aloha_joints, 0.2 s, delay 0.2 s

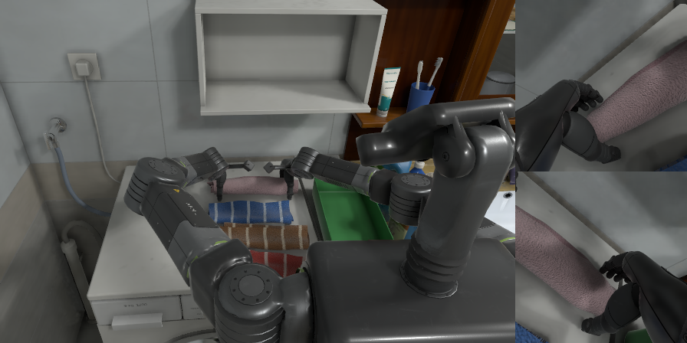R joints 81 -9 -94 34 47 -47 57, 696 72 22, 15 1 -99, 98 10 15, 80, tips 15 -1 124, 21 95 126, 4 94 125, -13 95 121, -27 96 107. L joints 95 35 -120 63 66 -28 54, 695 290 21, 14 0 -99, -99 -1 -14, 78, tips 15 0 125, 21 -93 126, 4 -93 126, -13 -94 122, -27 -94 107. Torso joints 293. Base. Camera -301 249 786, 81 -7 -58, -6 -100 3
[1.650, 0.613, -2.100, 1.104, 1.160, -0.494, 0.941, 0.81, 0.015, 0.000, 0.125, 0.021, -0.093, 0.126, 0.004, -0.093, 0.126, -0.013, -0.094, 0.122, -0.027, -0.094, 0.107, 1.409, -0.165, -1.636, 0.588, 0.829, -0.822, 0.987, 0.83, 0.015, -0.001, 0.124, 0.021, 0.095, 0.126, 0.004, 0.094, 0.125, -0.013, 0.095, 0.121, -0.027, 0.096, 0.107, 0.293, 0.000, 0.000, 0.000]

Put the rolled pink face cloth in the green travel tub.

[1.653, 0.617, -2.099, 1.109, 1.159, -0.497, 0.941, 0.77, 0.015, -0.004, 0.125, 0.021, -0.089, 0.126, 0.004, -0.088, 0.126, -0.013, -0.090, 0.122, -0.027, -0.089, 0.109, 1.410, -0.163, -1.636, 0.593, 0.827, -0.824, 0.989, 0.78, 0.015, 0.005, 0.124, 0.021, 0.091, 0.126, 0.004, 0.089, 0.125, -0.013, 0.090, 0.121, -0.027, 0.092, 0.109, 0.293, 0.000, 0.000, 0.000]
